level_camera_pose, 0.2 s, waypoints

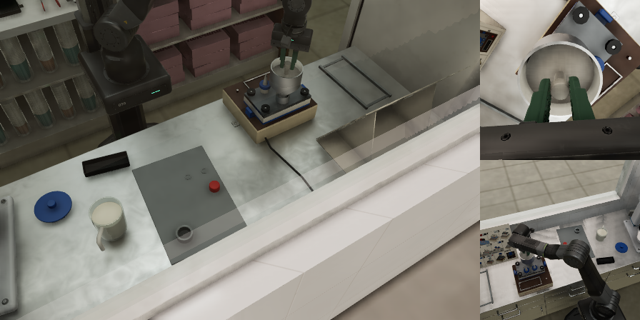R 172 839 1005, 0 100 0, -97 0 24, 20. Base. Camera 1099, 3 80 60, 100 -3 0
R543710501500600500403500524020 B500500500

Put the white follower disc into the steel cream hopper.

R543711501500600500403500524000
